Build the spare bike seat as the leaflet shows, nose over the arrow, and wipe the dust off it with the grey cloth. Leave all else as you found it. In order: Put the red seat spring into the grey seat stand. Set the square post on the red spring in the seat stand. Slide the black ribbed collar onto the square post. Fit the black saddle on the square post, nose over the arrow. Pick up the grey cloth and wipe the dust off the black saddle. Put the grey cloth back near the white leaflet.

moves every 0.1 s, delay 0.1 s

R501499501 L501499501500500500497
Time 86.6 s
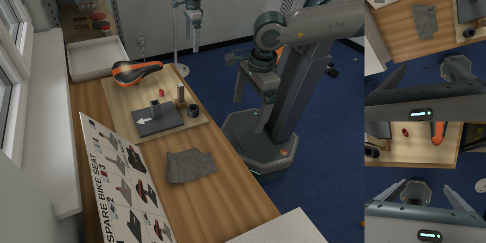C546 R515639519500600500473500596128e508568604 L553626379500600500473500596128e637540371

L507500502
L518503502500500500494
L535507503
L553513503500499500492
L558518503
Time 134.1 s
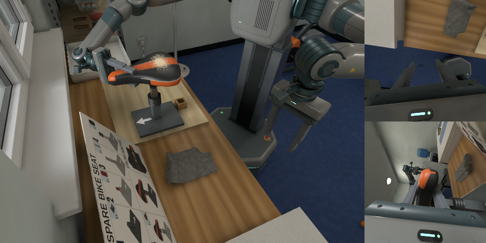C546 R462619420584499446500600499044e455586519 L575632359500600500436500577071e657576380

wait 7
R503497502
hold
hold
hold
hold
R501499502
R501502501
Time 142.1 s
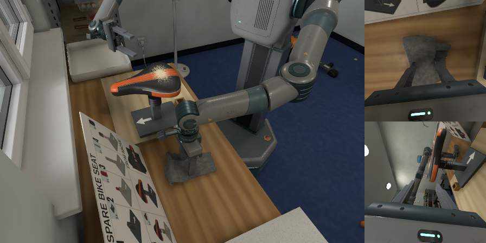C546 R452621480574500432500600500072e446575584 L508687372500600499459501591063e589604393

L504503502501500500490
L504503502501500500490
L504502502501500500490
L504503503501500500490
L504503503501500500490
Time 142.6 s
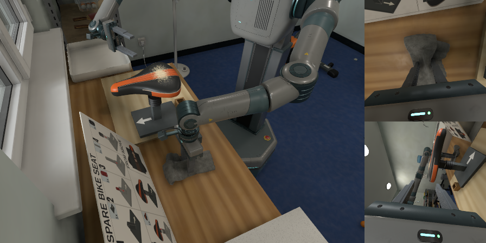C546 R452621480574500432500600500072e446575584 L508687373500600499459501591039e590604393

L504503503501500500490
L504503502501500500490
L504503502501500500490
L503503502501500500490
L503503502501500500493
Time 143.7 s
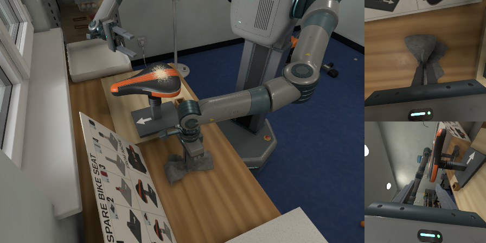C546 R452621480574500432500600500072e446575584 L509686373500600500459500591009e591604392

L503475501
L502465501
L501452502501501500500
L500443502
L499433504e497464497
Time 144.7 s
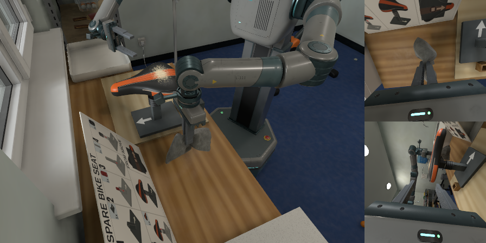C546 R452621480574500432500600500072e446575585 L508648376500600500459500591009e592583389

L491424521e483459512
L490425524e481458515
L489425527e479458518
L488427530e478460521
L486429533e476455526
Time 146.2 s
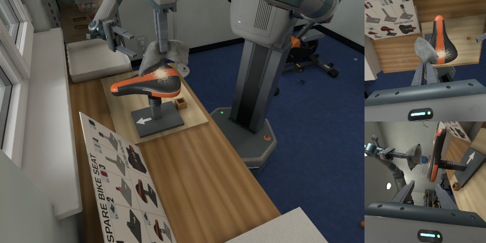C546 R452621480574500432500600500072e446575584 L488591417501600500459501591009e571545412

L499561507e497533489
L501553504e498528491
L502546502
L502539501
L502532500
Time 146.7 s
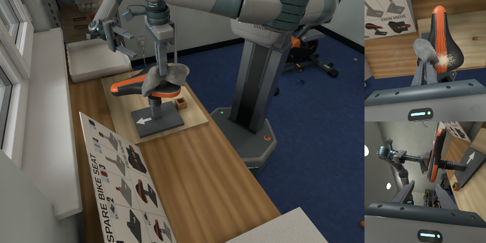C546 R452621480574500432500600500072e446575584 L486615420500600500459500591009e571557407

L502522500
hold
L502504501
hold
L501501501
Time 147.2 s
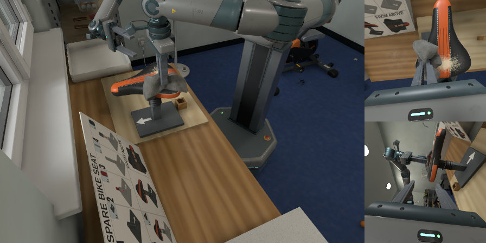C546 R452621480574500432500600500072e446575584 L487624420500600500459500591009e571562406

hold
hold
L501502501
L501503502
L499501508
L495499515
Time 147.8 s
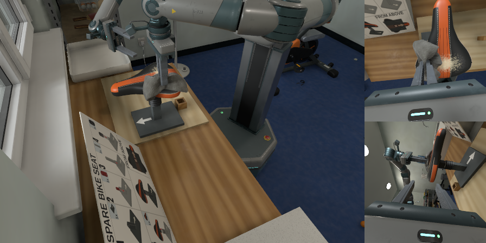C546 R452621480574500432500600500072e446575584 L487624420500600500459500591009e571563406

L491498524
R501499501 L489499531
L488499534
L488499535
L488501534
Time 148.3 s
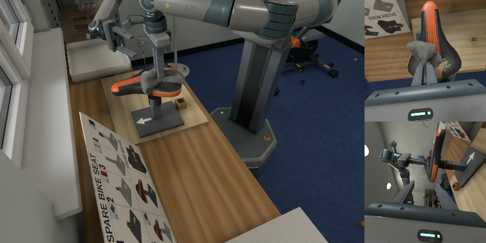C546 R452621480574500432500600500072e446575584 L483623429500600500459500591009e566562410

L488502534
L488503533
L488502534
L489502534
L490502534
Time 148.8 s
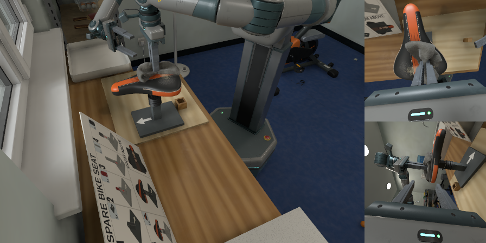C546 R452621480574500432500600500072e446575584 L477624442500600500459500591009e560563417

L497502530
L504500523
L513499514
L518498506
L520498494
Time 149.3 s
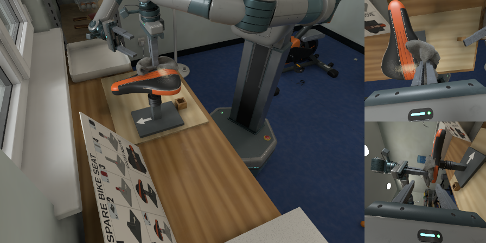C546 R452621480574500432500600500072e446575584 L477624452500600500459500591009e556563421

L519498483
L518499474
L516499469
L516500468
L515500467
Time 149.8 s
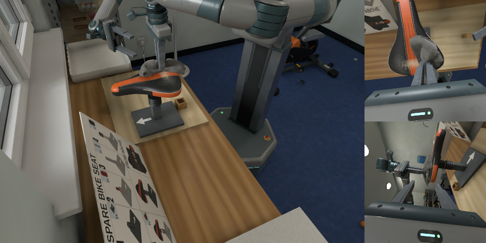C546 R452621480574500432500600500072e446575584 L484624444500600500459500591009e562563414

L515502467
L515503467
L515504467
L516504467
L515504469
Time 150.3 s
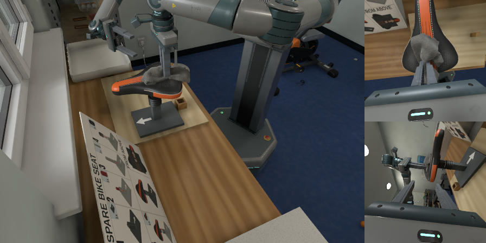C546 R452621481574500432500600500072e446575584 L489624432500600501459499591009e570565406

L513504471
L510504479
hold
hold
hold
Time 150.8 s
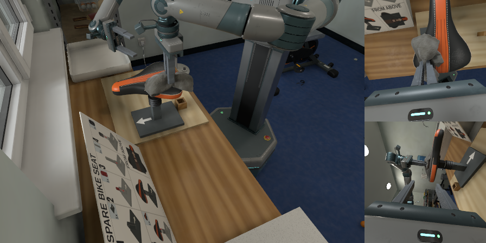C546 R452621480574500432500600500072e446575584 L493624423500600501459499591009e575566401

hold
hold
L501491500
L501482501
L500470501
L502461499
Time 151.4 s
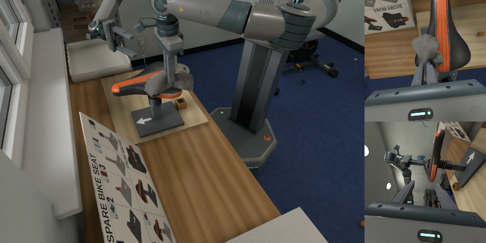C546 R452621480574500432500600500072e446575584 L493622422500600500459500591009e575565402

L505453491
L508450480
L513459464
L517475449e514487493
L520498439
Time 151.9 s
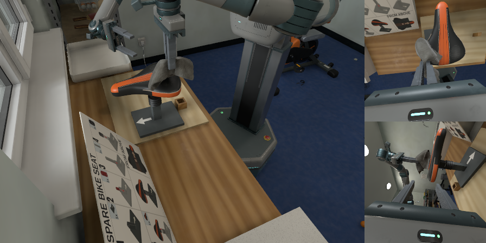C546 R452621481574500432500600500072e446575585 L495605415500600500459500591009e577556403

L521518435
L521536438
L520548442
L518557449
L515563456e511535487
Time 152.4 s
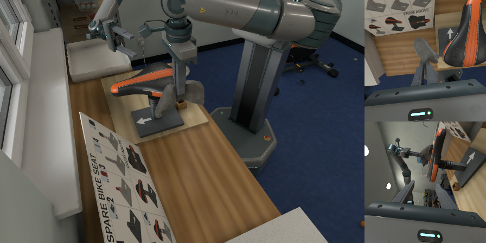C546 R452621480574500432500600500072e446575584 L502615391500600501459499591009e585561396

L513568463
L512571469
L510573475
L508575479
L507576485e499542500
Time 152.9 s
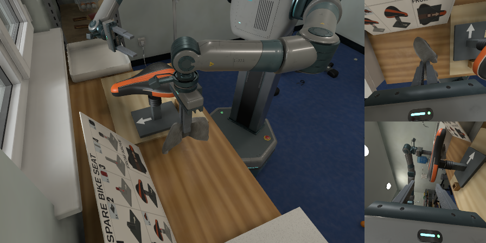C546 R452621480574500432500600500072e446576585 L506643377501600501459500591009e590576391

Re499500496 L505575489e497539502
L504566494e495535504
L503557497
L502546499
L502539500
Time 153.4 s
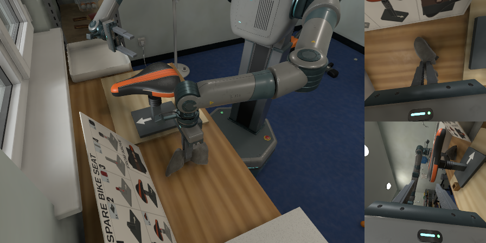C546 R452621480574500432500600500072e446575585 L507670373501600500459500591009e590591391

L502533501
L502528501
L501518501
hold
L501502500
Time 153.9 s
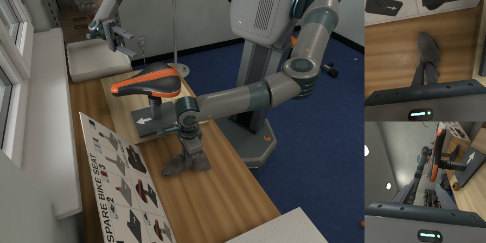C546 R452621480574500432500600500072e446575585 L508683373500600500459500591009e590599392

hold
hold
L501499500500500500530
hold
hold
L502499501
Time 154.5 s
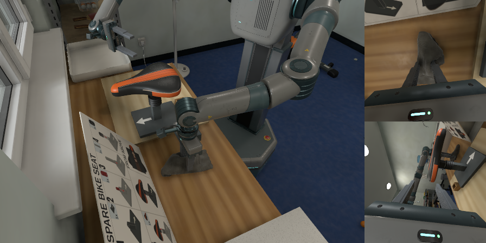C546 R452621480574500432500600500072e446575585 L507683373500600500459500591039e589600393

L502497501
L502490501
L501480500500500500506
L501465500
L502454501500500500516e502473496
L509447504
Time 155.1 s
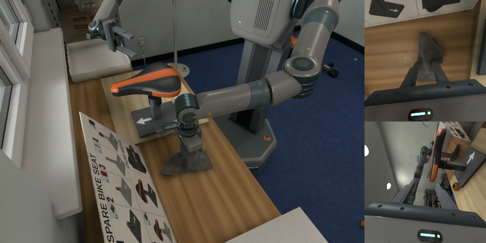C546 R452621480574500432500600500072e446575585 L507678373500600500459500591045e590597392

L518446507500500500520
L528451512
L535459515501500500510
L534469515
L528478512
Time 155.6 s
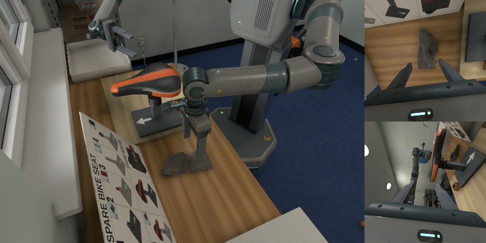C546 R452621480574500432500600500072e446575585 L514659376500600500459500591091e599586386

L518487508
hold
L505497501500500500500
hold
L502499500
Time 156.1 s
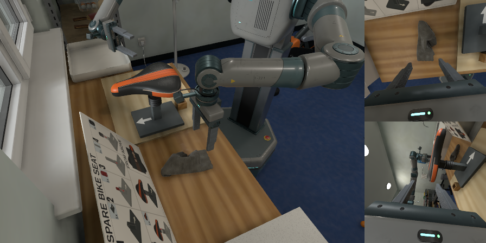C546 R452621480574500432500600500072e446576585 L521653379500600500459500591091e606583384

hold
hold
hold
hold
hold
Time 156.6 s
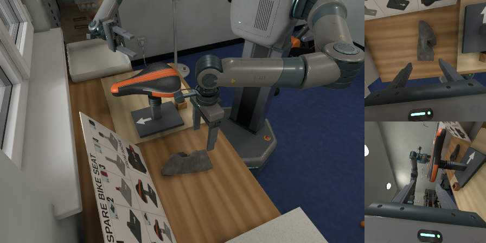C546 R452621480574500432500600500072e446575585 L521653379500600500459500591091e607583384

hold
hold
hold
hold
hold
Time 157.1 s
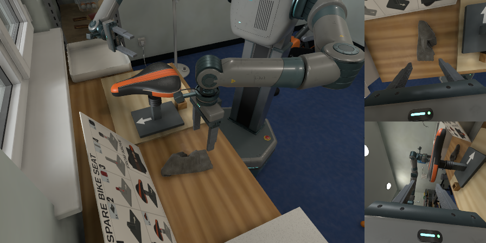C546 R452621480574500432500600500072e446575585 L521653379500600500459500591091e607583384

done
